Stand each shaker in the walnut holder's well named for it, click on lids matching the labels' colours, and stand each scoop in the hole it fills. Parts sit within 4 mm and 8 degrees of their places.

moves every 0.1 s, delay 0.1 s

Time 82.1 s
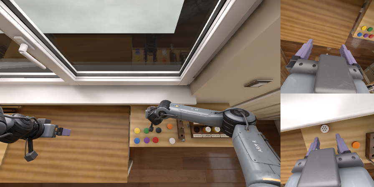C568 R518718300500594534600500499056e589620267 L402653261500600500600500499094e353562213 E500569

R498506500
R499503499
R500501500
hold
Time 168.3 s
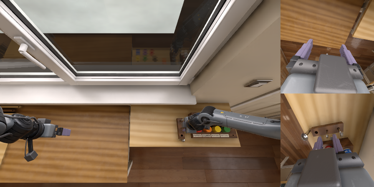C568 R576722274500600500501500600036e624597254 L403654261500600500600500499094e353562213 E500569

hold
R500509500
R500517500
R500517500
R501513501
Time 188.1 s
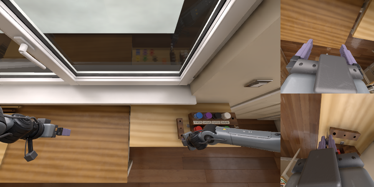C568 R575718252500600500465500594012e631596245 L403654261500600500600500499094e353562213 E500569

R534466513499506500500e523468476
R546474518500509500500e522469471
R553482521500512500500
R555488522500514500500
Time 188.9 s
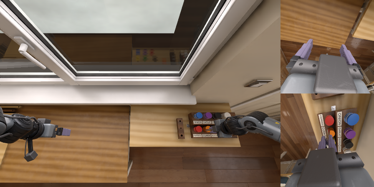C568 R619702269500600500505500600012e643578224 L403654261500600500600500499094e353562213 E500569

R555490522500519499500
R555489522500519500500
R555489523500518500500
R555491522500516499500
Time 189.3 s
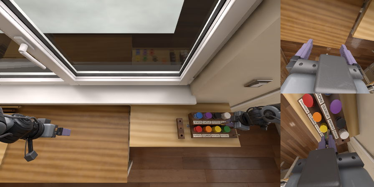C568 R643697279500600500533501594012e643577225 L403654261500600500600500499094e353562213 E500569

R555495522500514499500e494503522
R553502521500511499500
R543515518500507499500
R529529511500504499500
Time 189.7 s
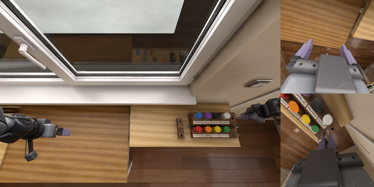C568 R666699288500600499549501587011e639581237 L403654261500600500600500499094e353562213 E500569

R514529505
R504522501
R501514499
R500508499
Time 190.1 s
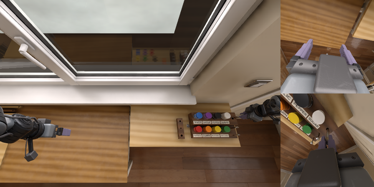C568 R669708289501600499550500586011e634590243 L403654261500600500600500499094e353562213 E500569

hold
R500501500
hold
hold
R500502499
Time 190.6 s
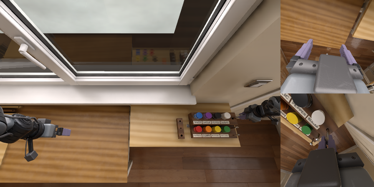C568 R669709289501600499550500587011e634590244 L403654261500600500600500499094e353562213 E500569

R500504499
R500505499
R500506500
R500507500
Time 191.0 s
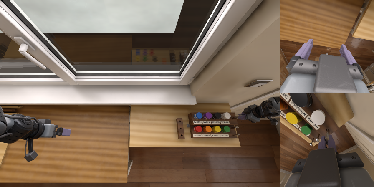C568 R669711289501600499550500587011e633591244 L403654261500600500600500499094e353562213 E500569

R500506500500501500500
R500503500
R500501500
hold
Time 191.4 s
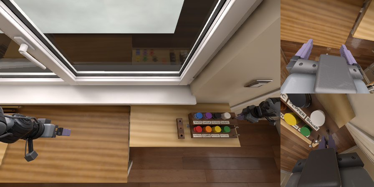C568 R669713289501600499551500586011e632594245 L403654261500600500600500499094e353562213 E500569

hold
R500505500
R500509500
R499510500
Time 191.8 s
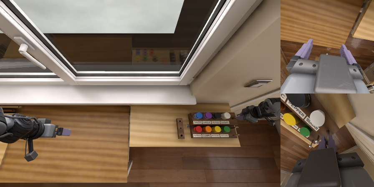C568 R669715289500600499551500586011e630596246 L403654261500600500600500499094e353562213 E500569

R500509500500500500515
hold
hold
R500501500
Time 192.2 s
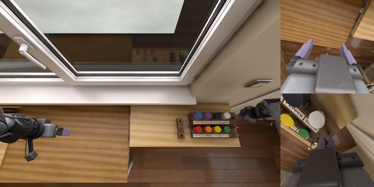C568 R669718289500600499551500586021e629598247 L403654261500600500600500499094e353562213 E500569

R500501500
hold
hold
hold
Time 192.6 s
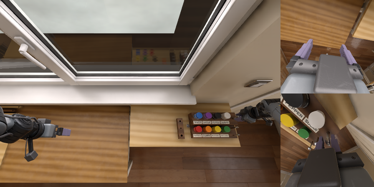C568 R669718289500600499551500586026e629598247 L403654261500600500600500499094e353562213 E500569

hold
R500485500
R500469499500500500540
R503461494500500500540
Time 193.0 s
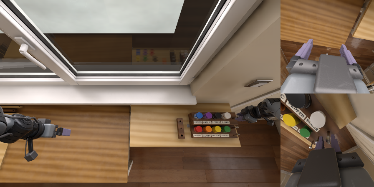C568 R669711288501600500551500586026e633592244 L403654261500600500600500499094e353562213 E500569

R500463485500500501540
R499471471500500501540
R500478462500500500540
R500485467500500500537
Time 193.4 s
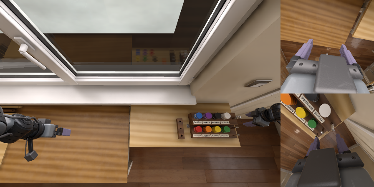C568 R669698277501600500551500586066e642579227 L403654261500600500600500499094e353562213 E500569

R500491479
R499496490
hold
hold
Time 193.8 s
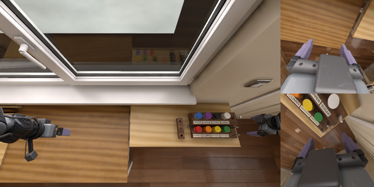C568 R669695271501600500551500586093e644576221 L403654261500600500600500499094e353562213 E500569

hold
hold
hold
hold
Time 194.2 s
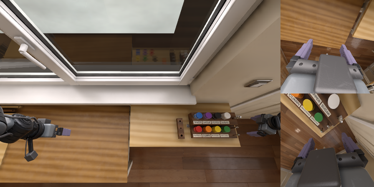C568 R669695271500600500551500586093e644576221 L403654261500600500600500499094e353562213 E500569

hold
hold
hold
hold
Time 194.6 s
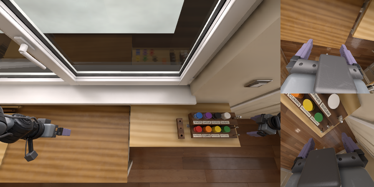C568 R669695271500600500551500586093e644576221 L403654261500600500600500499094e353562213 E500569

done
